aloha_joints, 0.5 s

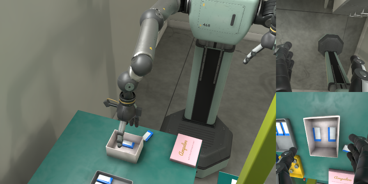R joints 102 8 -131 29 -69 35 -62, 771 -247 110, 18 0 -98, -98 -1 -18, 116, tips 0 -67 145, 23 66 147, 0 66 147, -23 66 147. L joints 156 41 -124 122 -77 46 -108, 408 219 300, 0 0 -100, 0 -100 0, 126, tips 0 76 145, 23 -74 147, 0 -74 147, -23 -74 147. Torso joints 740. Camera 1443 33 991, -70 -24 -67, -32 95 0
[2.716, 0.708, -2.168, 2.137, -1.343, 0.807, -1.881, 1.00, 0.000, 0.076, 0.145, 0.023, -0.074, 0.147, 0.000, -0.074, 0.147, -0.023, -0.074, 0.147, 1.783, 0.131, -2.279, 0.513, -1.199, 0.619, -1.089, 0.92, 0.000, -0.067, 0.145, 0.023, 0.066, 0.147, 0.000, 0.066, 0.147, -0.023, 0.066, 0.147, 0.740]

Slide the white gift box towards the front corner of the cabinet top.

[2.717, 0.709, -2.168, 2.139, -1.343, 0.807, -1.880, 1.00, 0.000, 0.076, 0.145, 0.023, -0.074, 0.147, 0.000, -0.074, 0.147, -0.023, -0.074, 0.147, 1.668, 0.096, -2.333, 0.418, -1.099, 0.643, -1.051, 0.92, 0.000, -0.067, 0.145, 0.023, 0.066, 0.147, 0.000, 0.066, 0.147, -0.023, 0.066, 0.147, 0.740]
